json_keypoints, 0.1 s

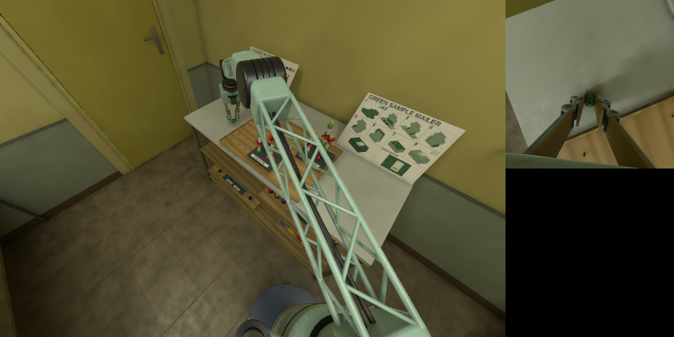R 870 761 32, 11 9 -99, 65 -76 0, 26. Base. Camera 48 241 784, 54 25 -80, 42 -91 0
{"arm": {"points": [857.1, 749.6, 151.3, 854.8, 778.5, 32.5, 885.0, 743.2, 32.5]}, "base": [0.0, 0.0, 0.000]}

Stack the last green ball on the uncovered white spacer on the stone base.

{"arm": {"points": [856.3, 747.2, 189.3, 855.4, 774.0, 70.5, 882.5, 742.4, 70.5]}, "base": [-0.1, 0.0, 0.000]}
